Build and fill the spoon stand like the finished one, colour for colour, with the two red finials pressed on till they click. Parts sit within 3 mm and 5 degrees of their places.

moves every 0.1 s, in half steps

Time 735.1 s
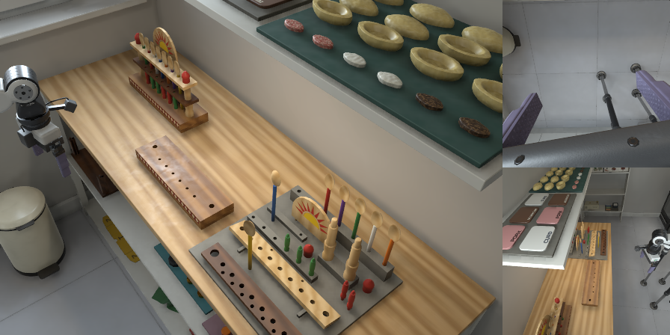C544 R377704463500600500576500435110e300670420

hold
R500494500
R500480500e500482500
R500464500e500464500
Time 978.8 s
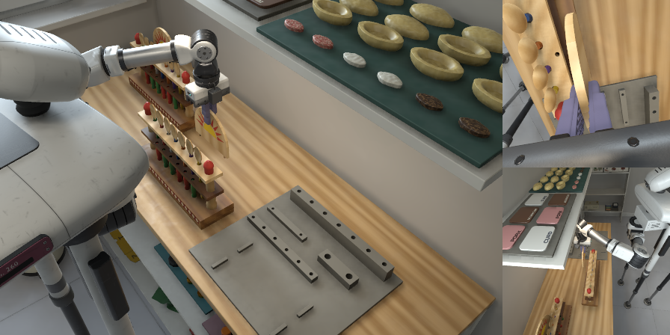C544 R469706511501600500579499561008e381664493

R410484550
R421496539
R439506528
R459510519
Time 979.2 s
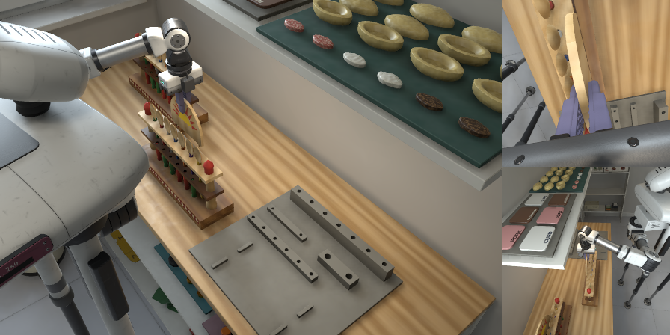C544 R452704519501600500579499561008e370667487

R478508510
hold
hold
hold
R501504498
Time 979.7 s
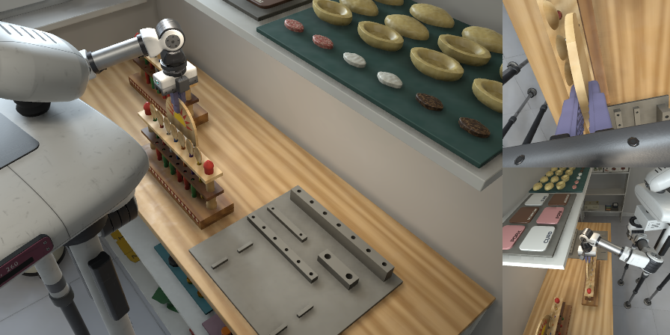C544 R450705521500600500579499561008e368668486

R501510498499502502500
R500512500
R502512501
R502510501
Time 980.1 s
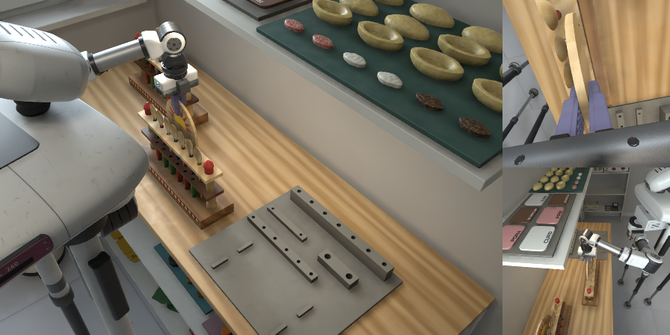C544 R450708521500600500580500560008e368669487

R500510500
R500512500
R500512500
hold
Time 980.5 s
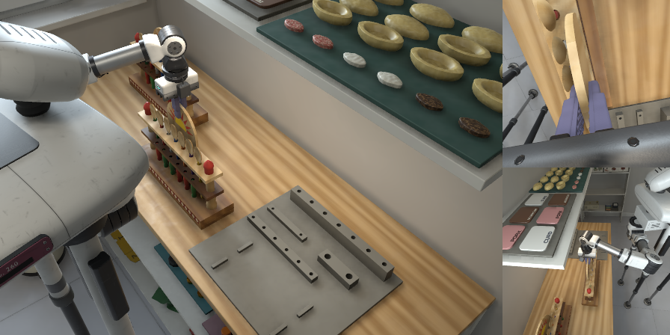C544 R450710521500600500580500560008e368670487

hold
hold
R500500500500500500511
hold
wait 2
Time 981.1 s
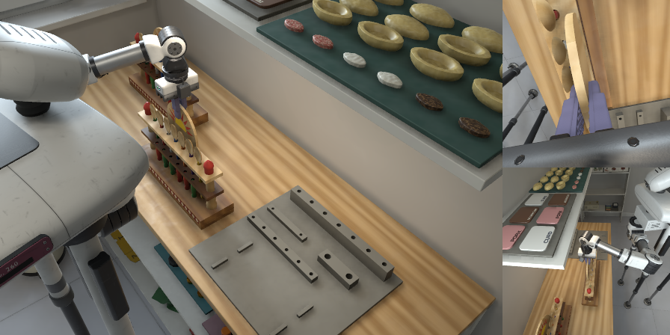C544 R450710521500600500580500560011e368671487

hold
hold
R500490500
R500470500
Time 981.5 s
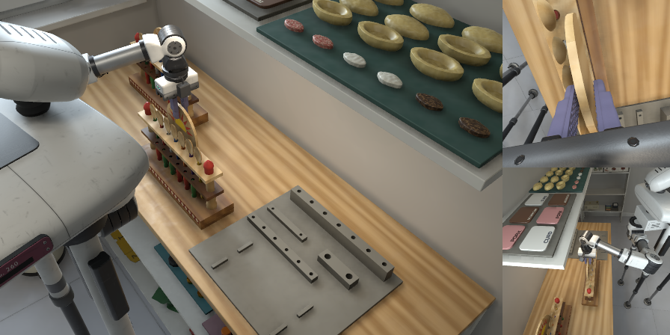C544 R450709521500600500580500560019e368670487

R500452500
R500444500
R497448492500504500500
R491460481500512500500
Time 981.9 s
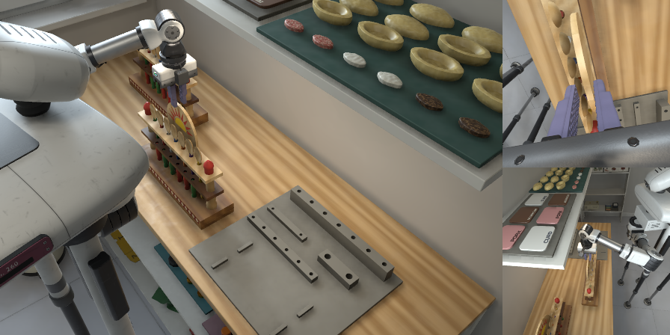C544 R449698520500600500581500558019e369665486

R482472461500530500540e479476473
R478478442500550500540e467472461
R478484427500568500540e464486462
R479492420500580500540e465496465
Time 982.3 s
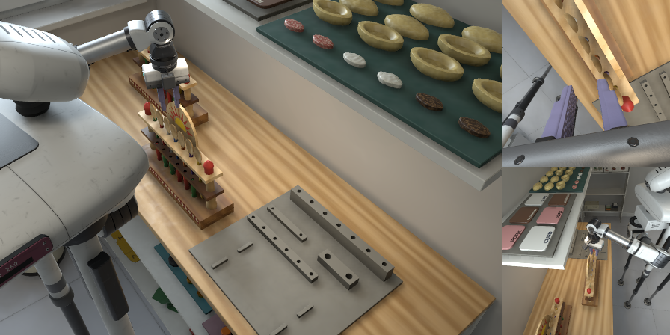C544 R445694507500600501597500523034e364661479

R480496423498584499540e468502468
R481496426497586501540e470500469
R482498426499586502540e471496467
R483500425500584500540e473500468
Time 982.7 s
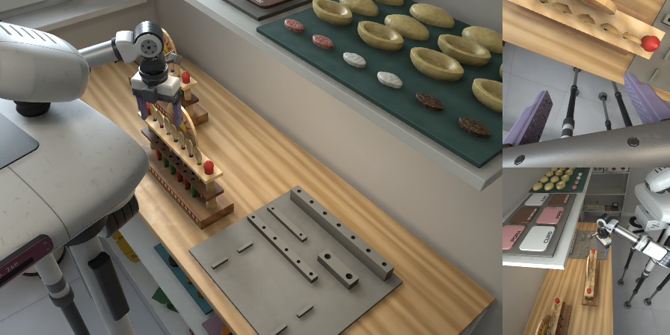C544 R441693491500600501592501462091e358661472

R483502425498580499500e471496463
R482506426498570499500e476510474
R485510436499554502500e484522493
R489514451499538502500e490526502
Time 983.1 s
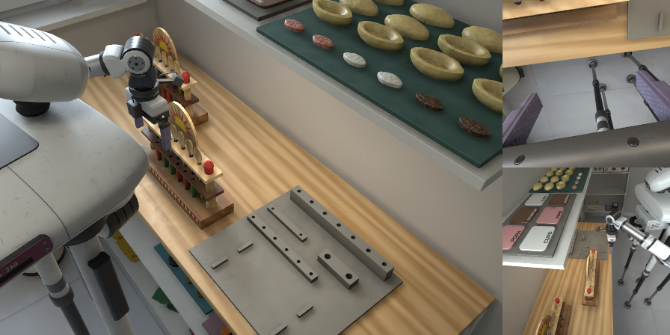C544 R438695477500600501566501425110e353663467

R494510469498522499500
R498504486498508499500
hold
R500500500
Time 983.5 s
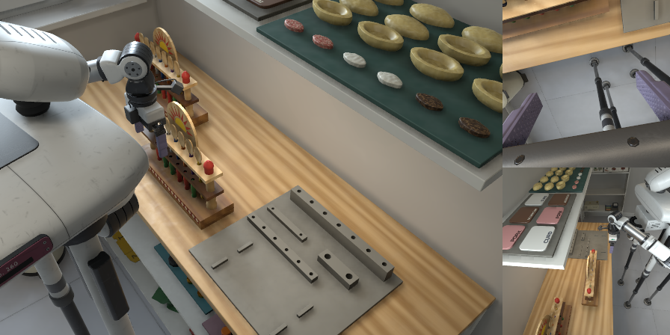C544 R438696474500600500561500420110e352666467

hold
hold
hold
hold
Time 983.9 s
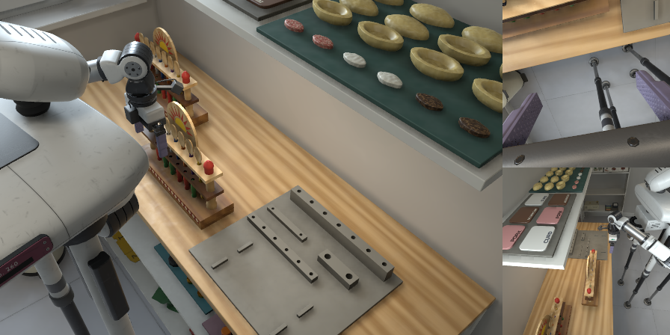C544 R438696474500600500561500421110e352666467

hold
hold
hold
hold
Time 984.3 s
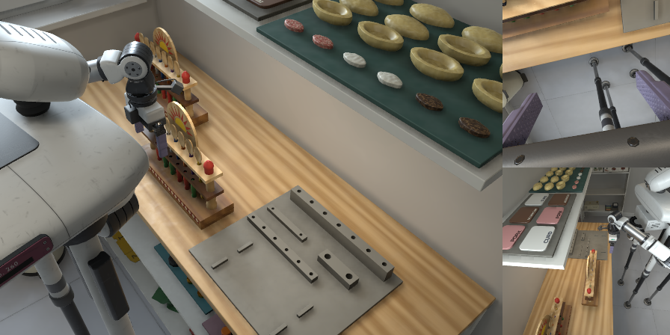C544 R438696474500600500561500421110e352666467

done
